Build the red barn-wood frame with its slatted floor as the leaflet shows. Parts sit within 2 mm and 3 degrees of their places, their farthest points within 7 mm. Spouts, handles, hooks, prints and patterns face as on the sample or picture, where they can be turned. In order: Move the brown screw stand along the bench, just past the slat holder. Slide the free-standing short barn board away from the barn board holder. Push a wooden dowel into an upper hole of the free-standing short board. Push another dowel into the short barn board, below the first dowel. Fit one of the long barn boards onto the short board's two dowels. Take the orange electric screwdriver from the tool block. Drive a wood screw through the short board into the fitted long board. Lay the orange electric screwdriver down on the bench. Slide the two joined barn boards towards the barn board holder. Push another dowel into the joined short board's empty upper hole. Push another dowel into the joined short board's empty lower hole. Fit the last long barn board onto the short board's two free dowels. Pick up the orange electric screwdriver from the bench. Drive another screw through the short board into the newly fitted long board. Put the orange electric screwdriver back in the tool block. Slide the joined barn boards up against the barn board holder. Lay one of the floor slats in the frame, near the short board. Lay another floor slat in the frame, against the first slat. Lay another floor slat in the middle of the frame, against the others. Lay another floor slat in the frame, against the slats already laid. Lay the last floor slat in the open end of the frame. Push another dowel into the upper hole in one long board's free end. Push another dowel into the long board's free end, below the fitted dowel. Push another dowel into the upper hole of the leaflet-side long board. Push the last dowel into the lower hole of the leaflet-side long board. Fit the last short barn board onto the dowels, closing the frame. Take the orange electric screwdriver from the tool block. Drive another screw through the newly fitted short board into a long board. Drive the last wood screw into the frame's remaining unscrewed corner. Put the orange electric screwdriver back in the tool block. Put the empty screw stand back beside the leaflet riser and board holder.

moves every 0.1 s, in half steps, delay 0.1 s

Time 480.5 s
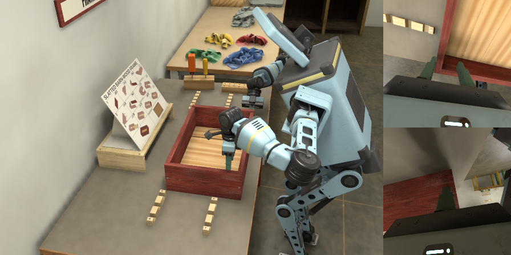C533 R568765669481557420597500476000e631729769 L531740548500600501523499597050e587703496

hold
L500500498
hold
hold
L502510502
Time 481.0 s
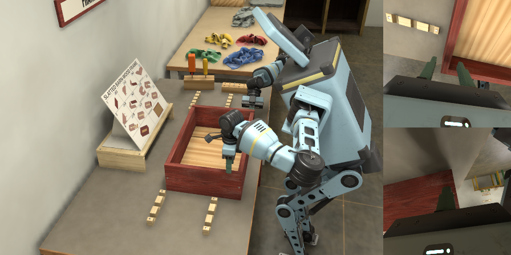C533 R567765669481557420597500476000e631729769 L531740544500600500523500597050e589703496

L506522501
L508538499
L506554499500502502500
L504566499
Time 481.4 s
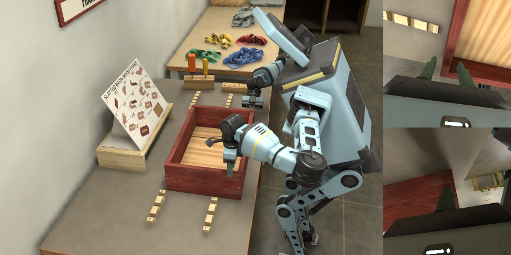C533 R567765669481557420597500476000e631729769 L532747544500600500523500597050e591703495

R500500498 L502570500e508504499
R499500496 L500564500e500504500
R497500492 L500554500e500500498
R496498490 L500536500e496498501
